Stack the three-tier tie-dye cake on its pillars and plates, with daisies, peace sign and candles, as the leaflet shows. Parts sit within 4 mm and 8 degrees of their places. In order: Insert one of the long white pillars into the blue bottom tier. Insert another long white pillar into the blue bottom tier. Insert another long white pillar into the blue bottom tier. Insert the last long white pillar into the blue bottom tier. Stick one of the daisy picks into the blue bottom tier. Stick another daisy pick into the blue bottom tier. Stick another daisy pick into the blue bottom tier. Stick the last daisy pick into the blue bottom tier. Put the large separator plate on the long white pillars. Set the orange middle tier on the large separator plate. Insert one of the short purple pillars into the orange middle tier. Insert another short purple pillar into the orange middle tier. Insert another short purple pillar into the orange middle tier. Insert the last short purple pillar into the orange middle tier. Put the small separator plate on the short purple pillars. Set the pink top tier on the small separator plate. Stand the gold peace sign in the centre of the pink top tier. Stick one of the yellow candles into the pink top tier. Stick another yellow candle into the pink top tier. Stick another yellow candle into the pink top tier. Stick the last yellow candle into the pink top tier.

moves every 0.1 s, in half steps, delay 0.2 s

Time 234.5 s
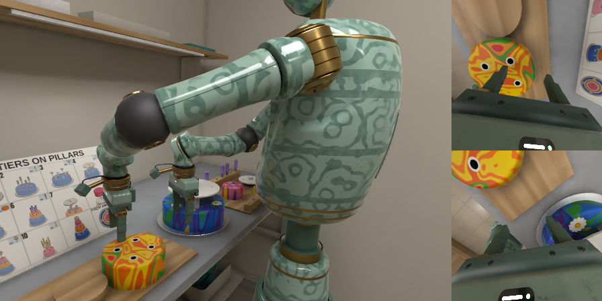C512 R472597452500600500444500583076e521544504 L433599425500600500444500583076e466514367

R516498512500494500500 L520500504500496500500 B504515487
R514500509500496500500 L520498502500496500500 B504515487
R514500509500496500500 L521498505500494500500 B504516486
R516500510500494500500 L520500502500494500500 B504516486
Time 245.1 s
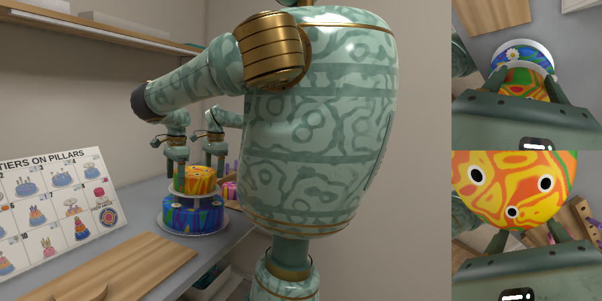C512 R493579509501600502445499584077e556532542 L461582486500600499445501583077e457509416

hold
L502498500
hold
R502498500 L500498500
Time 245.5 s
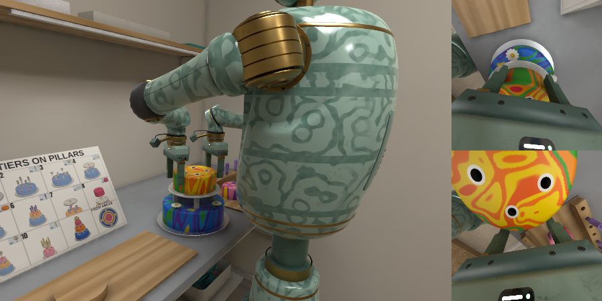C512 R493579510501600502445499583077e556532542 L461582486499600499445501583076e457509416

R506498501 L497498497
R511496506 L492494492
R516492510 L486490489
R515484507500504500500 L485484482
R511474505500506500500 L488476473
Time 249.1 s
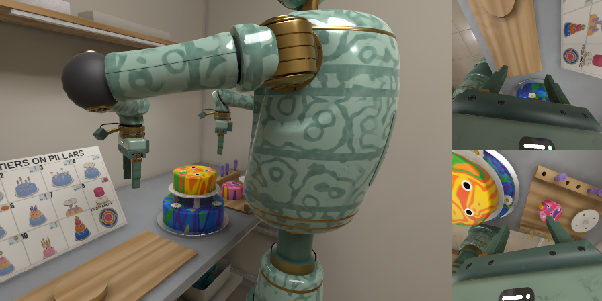C512 R498562534500600502502498600076e564514561 L439569439500600499445501583076e447500369

R501500484500506500500 L485498495500506500500 B497484513
R501500484 L485500495500506500500 B496484513
R501498484500504500500 L483500494500504500500 B496485513
R503498484500506500500 L485498495500504500500 B497485513
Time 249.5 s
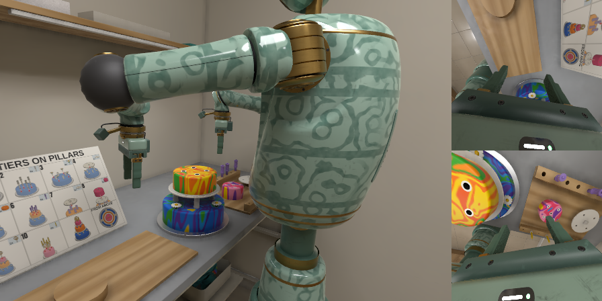C512 R498562535501600502502498600076e561514567 L439569440499600499445501583076e454500370

R501500484500506500500 L485498495500506500500 B497485512
R501500488500504500500 L484500497 B497486511
R501498488500504500500 L488500497500504500500 B497487511
R501498486 L491498496502504500500 B497489510
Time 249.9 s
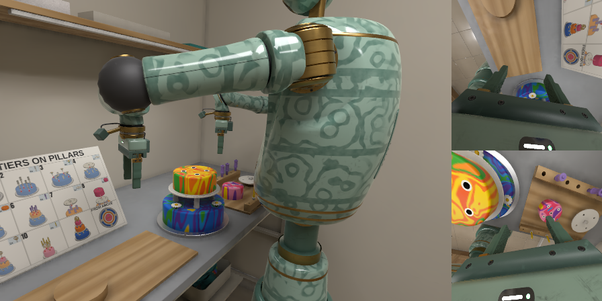C512 R498562535501600502502498600076e558515572 L438569440500600498445501583076e460500372

R501500488500502500500 L491498496502504502500 B498490509
R500500490500504500500 L491500496 B498491507
R502500492 L492500498500502500500 B498492506
R503498495 L494498499 B499494505
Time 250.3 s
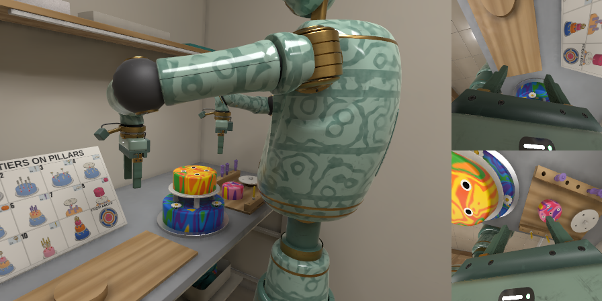C512 R498562535500600502501498600076e555515576 L439569440499600499445500583076e465500373

R501498496 L497498497 B499496503
R499498496500502500500 B499498502
hold
hold
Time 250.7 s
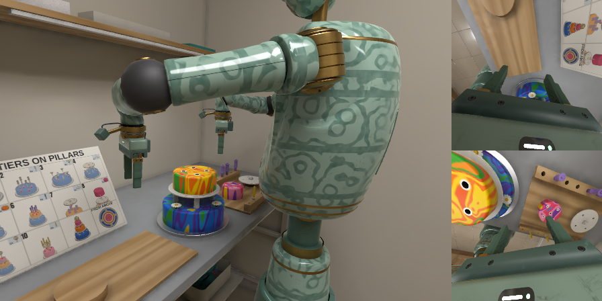C512 R498562535500600502501498600076e554515578 L439569440499600499444500583076e467500374

L500500500
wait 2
R493498515500504500460
R484498535500508500500
R473498558500516500500
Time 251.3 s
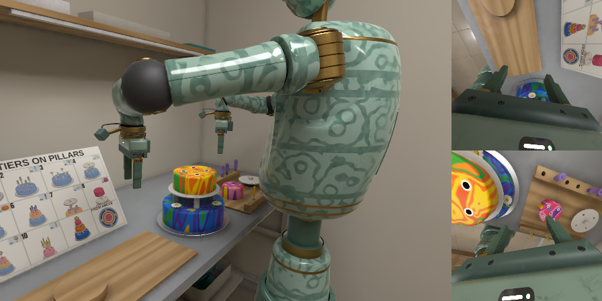C512 R498562535501600502502498600076e554515578 L439569440499600499444500583076e468501374

R465504576500524500500
R459518585500530502500
R461536584500532502500
R466558572500532502500
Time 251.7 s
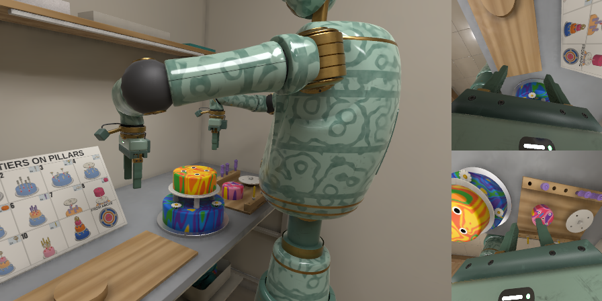C512 R491562549501600501517499599036e555513579 L439569440499600499444500583076e468501374

R471576559500530502500
R478584544500528502500
R487582532502526502500e495542476
R492566517502520502500
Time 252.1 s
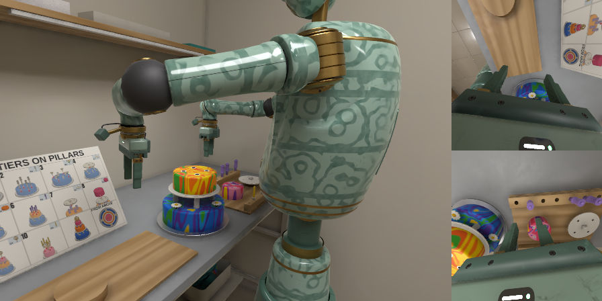C512 R484576564501600499539500592036e555517577 L439569440499600499444500583076e468501374

R497544505502512502500
R500522502
hold
hold
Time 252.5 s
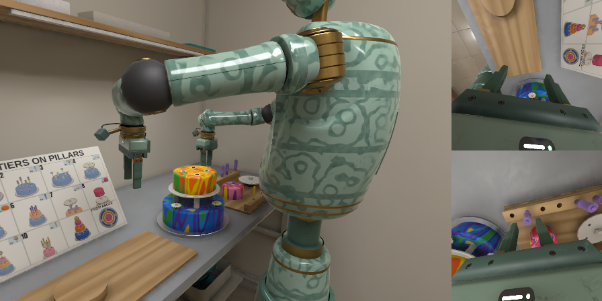C512 R482589567500600500551500586036e554524573 L439569440499600499444500583076e468501374

hold
R503512497
R505526495
R505538495
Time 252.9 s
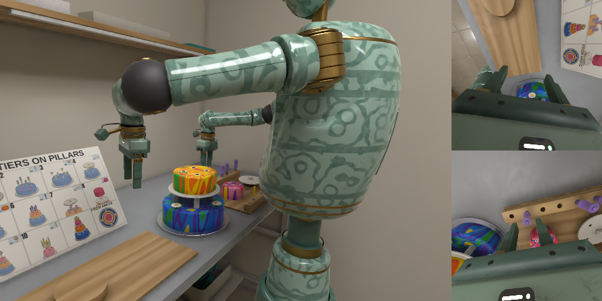C512 R482589567500600500551500586036e554525573 L439569440499600499444500583076e468501374

R505544497
R504538499
R500528498500500500500
R500516498
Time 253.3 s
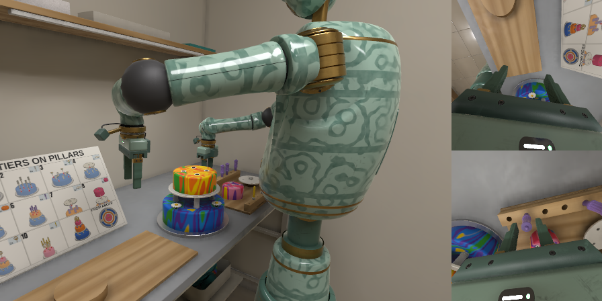C512 R483598567500600500551500586036e554528571 L439569440499600499444500583076e468501374

hold
R502498500
hold
hold
